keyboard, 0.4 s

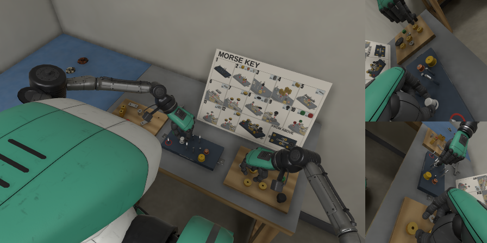R 230 772 417, 0 100 0, -77 0 64, 10, tips 16 29 124, 15 65 125, 6 43 74, -10 40 66, -21 39 59. L 4 808 595, 0 100 1, -90 0 44, 2, tips 16 -35 124, 16 -59 125, 7 -45 63, -10 -43 56, -22 -42 50. Base. Camera 849, 0 77 64, 100 -1 0

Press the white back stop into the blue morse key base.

L> f3 x2
